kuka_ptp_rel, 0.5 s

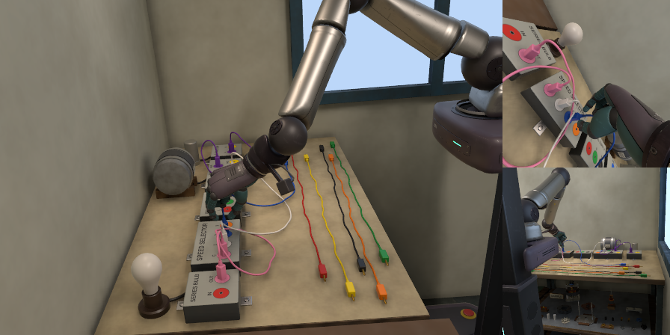R joints 9 60 37 92 59 -42 -94, 669 108 90, 19 -34 -92, 97 23 12, 9, tips 15 30 125, 15 64 125, 6 43 74, -10 40 66, -22 39 60. Torso joints 716. Base. Camera 600 985 580, 0 -92 -40, -100 3 -8

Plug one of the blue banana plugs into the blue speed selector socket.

PTP_REL {A1 -0.11, A2 0.08, A3 0.00, A4 0.01, A5 -0.07, A6 -0.11, A7 0.13}
GRIP(0.0)
SET_thumb({thumb_x -0.2, thumb_y 7.1, thumb_z -0.8})
SET_index({index_x 1.3, index_y -6.5, index_z -0.9})
